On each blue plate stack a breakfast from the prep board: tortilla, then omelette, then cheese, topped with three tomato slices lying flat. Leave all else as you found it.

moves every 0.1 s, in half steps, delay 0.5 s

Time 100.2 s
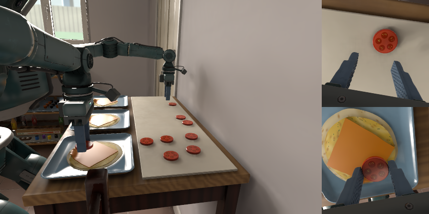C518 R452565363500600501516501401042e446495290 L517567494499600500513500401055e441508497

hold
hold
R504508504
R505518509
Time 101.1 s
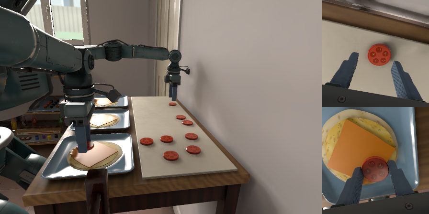C518 R452567364500600501516501401042e448496291 L519567494500600500517500401055e444509492

hold
hold
hold
hold
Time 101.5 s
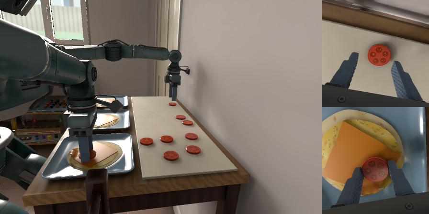C518 R452574365500600500516500401045e450499292 L519567494500600500517500401055e444509492

R500488500 L502516496
R500476500 L505530492
R500470500 L505538490
R498472500 L503532494
R498482500 L500522496
hold
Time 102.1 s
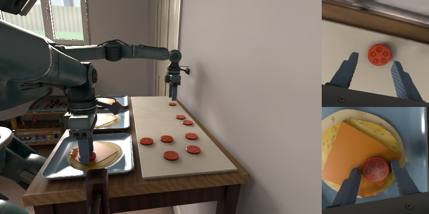C518 R452573365500600500516500401051e450499292 L519568494500600500517500401055e444510492

L500502500
L500502500500500500487
hold
hold
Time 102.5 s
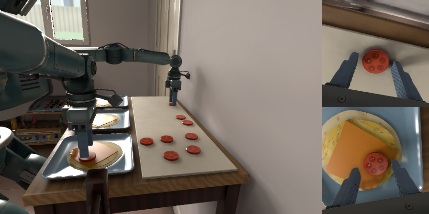C518 R452568365500600500516500401051e449497291 L520575492500600500517500401055e445513491

hold
L500502502500500500497
hold
L500498502
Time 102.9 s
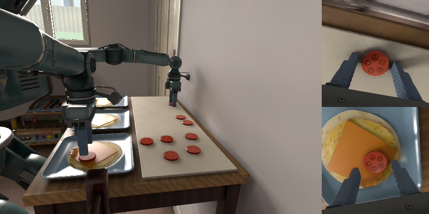C518 R452568364500600500516500401051e449497291 L520575492500600500516500401043e445513491

L500484502
L500468500
L500456500
L502458500
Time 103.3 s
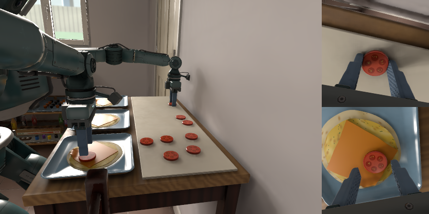C518 R452568364500600500516500401051e449497291 L520575492500600500516500401040e445513491

L500474500
hold
L500500500
hold
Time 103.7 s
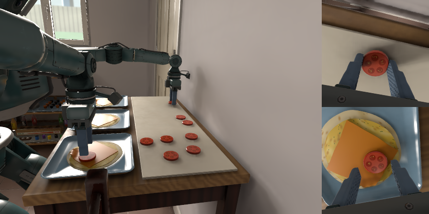C518 R452568365500600500516500401051e449497291 L520569492500600500516500401040e444511491

hold
R520500502502500500504 L482500498
R540500504e503496506 L462500498e464476554
R562500507 L438498499e446468577
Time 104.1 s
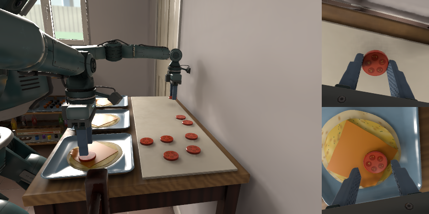C518 R452568365500600500516500401051e449497291 L520566493500600500517500401040e444509491

R578500506 L422498498e433472581
R594500508 L406498496e423478582
R606500509 L394498495e413480577
R614500510 L386496494e408484571
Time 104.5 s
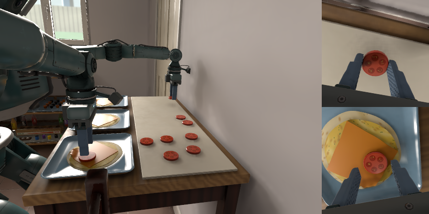C518 R455568365500600501516501401054e449497292 L518566492500600500516500401040e441507497

R616500510 L384496494e411492561
R614500510 L384496494e412502553
R612500510 L384498496e406508548
R596500508 L384498498e407514540
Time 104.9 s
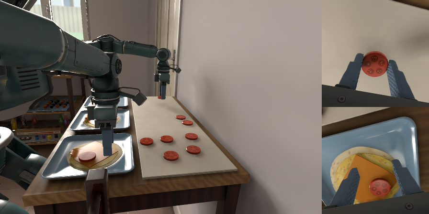C518 R473568366500600500516500401055e453496297 L500566492501600501516501401040e425502514

R570500507 L384496496e404520536
R542500504 L384496496e402528530
L384496496
L388500496
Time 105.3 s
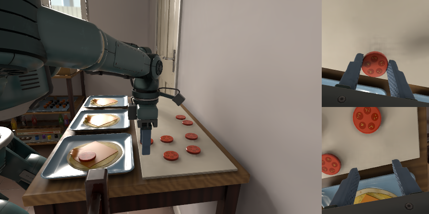C518 R497568368499600500516500401055e460498306 L476565491501600501516500401040e405501526

L390502496
L410514498500500502500
L442536500
L472546501
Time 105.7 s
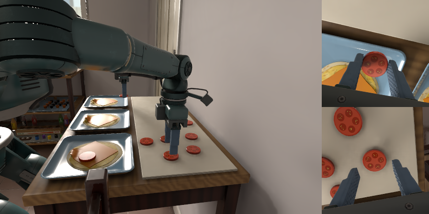C518 R510568369500600500516500401055e463499312 L448565490501600500517500401040e384507533

L490538501
L496522502500500500511
hold
hold
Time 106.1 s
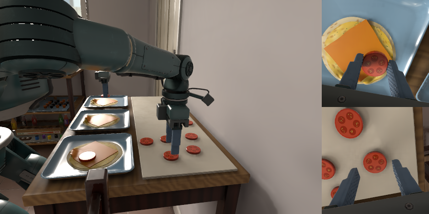C518 R510568369500600500516500401055e463499312 L430567490501600500517500401040e367517533

hold
hold
hold
hold
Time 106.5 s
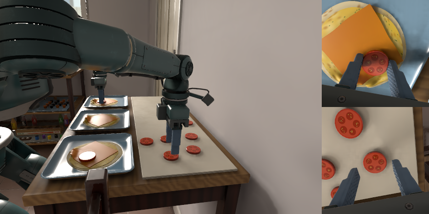C518 R510568369500600500516500401055e463499312 L428574490500600500516500401049e365519533

L502500500
L502498500
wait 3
R500514500 L500488500
R500530500 L500476500
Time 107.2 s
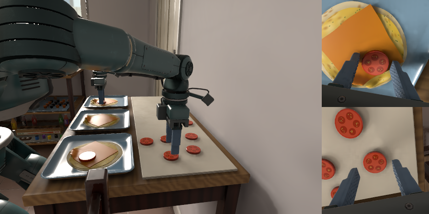C518 R510568369500600500516500401055e463499312 L428573490500600500516500401051e365518533

R500538500 L500472500
R500534502 L500474500
R500520502 L500482500
hold
hold
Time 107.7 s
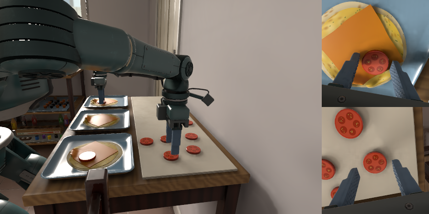C518 R510570369500600500516500401055e464501312 L428572490501600500516500401051e365518533

R500500500500500500487
hold
hold
hold
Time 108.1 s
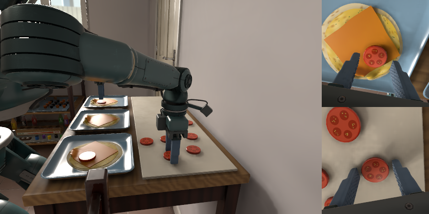C518 R510576369500600500516500401055e464503312 L428567490500600500516500401051e366518533

hold
hold
hold
hold
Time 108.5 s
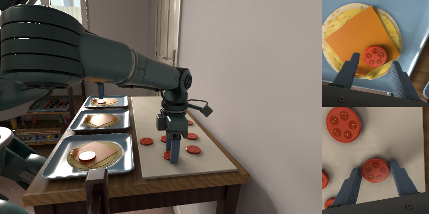C518 R510576369500600500516500401042e464503312 L428567490500600500517500401051e366518533

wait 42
R500498500
R500484500
R500466500
R500456500
R500460500
R500476500
hold
hold
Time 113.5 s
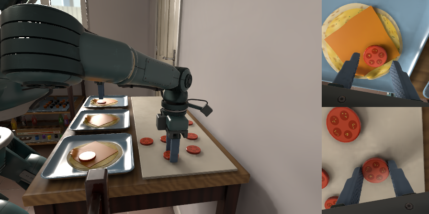C518 R510574369500600500516500401042e464501312 L428567490500600500516500401051e366518533

R500500500
R498500500 L502500498500500500504
R486500501 L517500492500502500500
R468498501 L536500484500504500500
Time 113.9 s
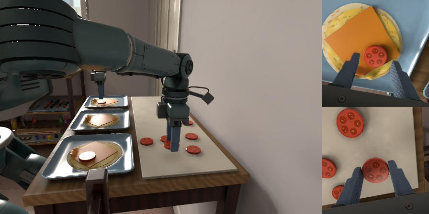C518 R510567369500600500516500401042e463499312 L428567490500600500516500401051e366518533

R441498504 L565500473500506498500
R417496505e477484467 L588500463498508498500e607440493
R401496506e476482465 L603500457498510496500
R395496505e476486465 L607500455500512496500
R395496505e479488472 L608500453500512496500
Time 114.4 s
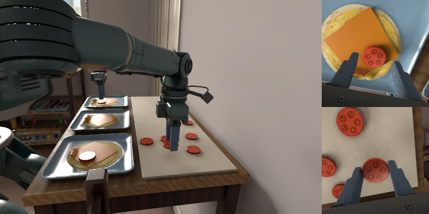C518 R508567369500600500516500401042e462499310 L430567489500600500516500401055e371515534

R397496505e482488480 L608500453498510496500
R401502506 L607500455499510494500
R413512505 L607500455501512494500
R441528502 L607500455500512496500
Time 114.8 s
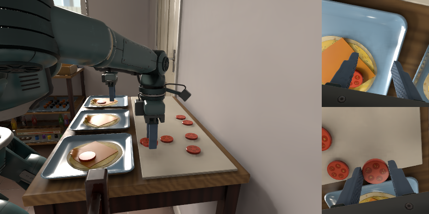C518 R487566371501600500516500401042e458496303 L452567480502600500508500400055e395503530

R470542501 L609500455500510496500
R488540501 L610500453498510496500
R498528502500500500509 L608500453499512494500
L607500455501512494500e571514419
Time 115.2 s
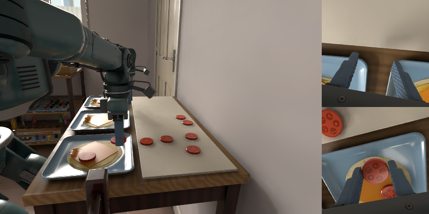C518 R466566372501600500516500401042e455494300 L474567469505600499500499400055e416498519

R500504500 L609500457500510496500e566516410
L607500457500510496500e563518400
L601500460500510496500
L578500468500508496500
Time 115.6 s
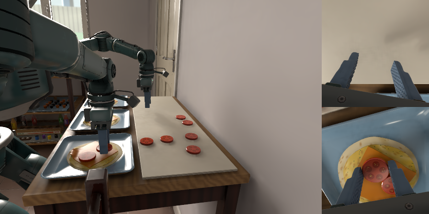C518 R462573372500600500516500401043e456497300 L494567460506600498493499400055e433500505

L550500479500506496500
L525498493
hold
L502500502
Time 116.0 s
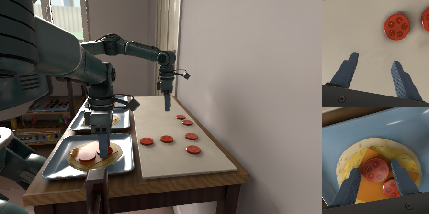C518 R462574372500600500516500401051e456498300 L517568450508600498485499401055e447505484

hold
R500498500 L500502500500502500500
R500488500 L500512496500518500500
R500476500 L501524490500532500500
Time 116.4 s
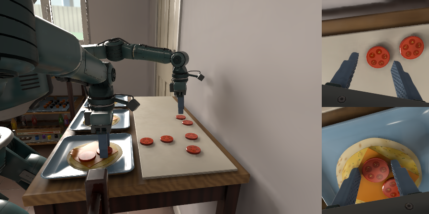C518 R462574372500600500516500401051e456498300 L526567446510599498482500402055e450508475

R500470500 L499536492500526500500
R500472500e492482499 L498536496500512500487
R500484500 L500524500
R500494500
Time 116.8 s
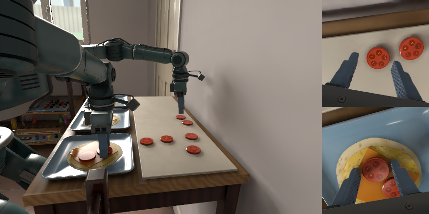C518 R462573372500600500516500401051e456497300 L526568446510599497477500403055e450508475

hold
L500502498500500500497
hold
L500500498
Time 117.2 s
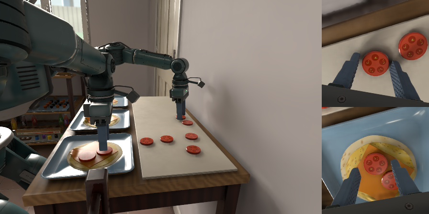C518 R462568372500600500516500401051e455494300 L526575445510599496465500406042e451512475

L500486498
L500468498
L500456500
L500458502
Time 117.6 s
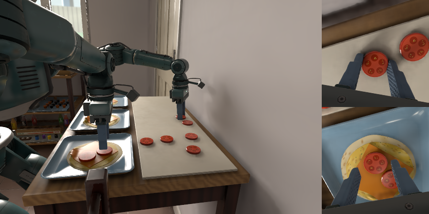C518 R462568372500600500516500401051e455494300 L526575445510599497465500406040e451512475

L500474500
hold
hold
hold
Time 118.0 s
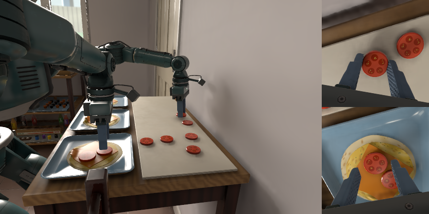C518 R462568372500600500516500401051e455494300 L526568444510599496465500406040e450510475

hold
hold
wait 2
R516500502500500500504 L485500508500498500500e489486525
R536500504 L466500520500494500500
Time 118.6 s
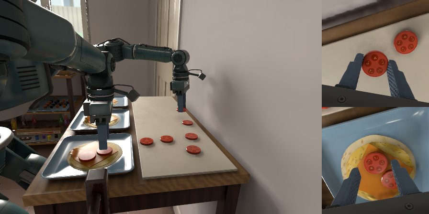C518 R462568372500600500516500401051e455494300 L526566444510599496465500406040e450508475

R566500507 L440498538500490500500
R589500510 L418498548500486500500
R603500511e521504530 L405496556500484500500
R607500511e524504537 L401496558500484500500
R610500510e526508541 L399496558500484502500
R612502510e527512547 L401498558500482502500
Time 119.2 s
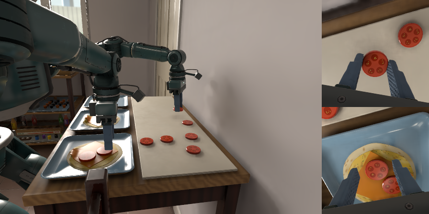C518 R470568373500600500516500401055e456495301 L519566448510599497469500405040e446505485

R611500512e527512553 L401498560500482502500
R609500512 L401496560500484502500
R607500511 L401498560500484502500e407500562
R599500511502500500500 L401498558500482502500e404506556
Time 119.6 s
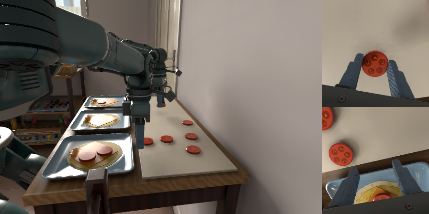C518 R492568375500600500516500401055e461497309 L499565461511599498480500402040e432500506

R578500508 L401496558500482500500e396516551
R550500505 L401498560500484500500
R524500503 L401498560502484502500
L403498560502484502500
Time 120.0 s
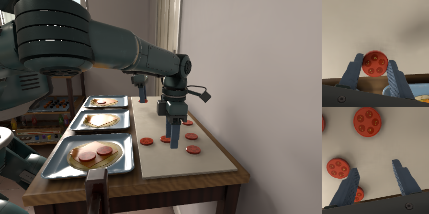C518 R515568377500600500516500401055e467501321 L478565474511599499493500400040e413499521

R502500500 L405500558500484502500
R502500500500500498500 L412508553500484500500
L437526540502488500500
L465542524502494502500
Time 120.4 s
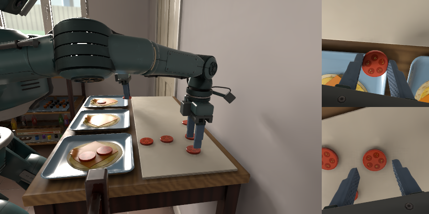C518 R527568378499600500516501401055e470504330 L457564486511599500505500400040e390505531

R500500500 L487542511
L496530504500500502511
L500516500500500500500
hold
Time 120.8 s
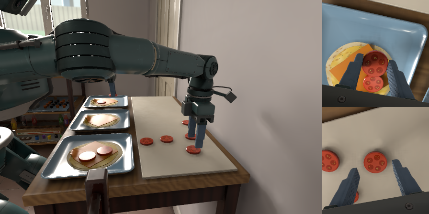C518 R527568378500600500516500401055e470504330 L440567497511599501516500401040e368517533

hold
hold
hold
hold
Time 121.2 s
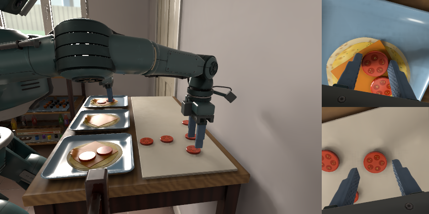C518 R527568378500600500516500401055e470504330 L438573498510599501516500401051e365518533

hold
L500498502
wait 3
R500514500 L500488500
R500530500 L500476500
R500538500 L500470500
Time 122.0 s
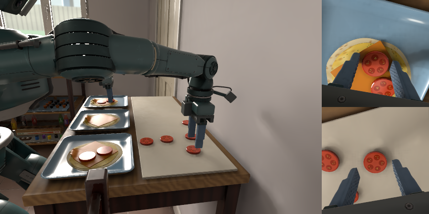C518 R527568378500600500516500401055e470504330 L438573498510599502516500401051e365518533

R500534500 L500474500
R500520500 L500484500
hold
hold
R500500500498500500487
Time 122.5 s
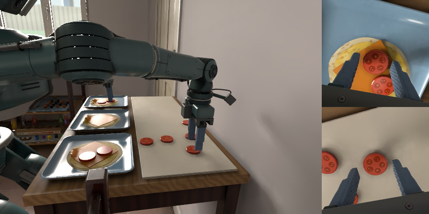C518 R527573378500600500516500401055e470506330 L438569498511599502516500401051e365518533

hold
hold
hold
R500500500500500500497
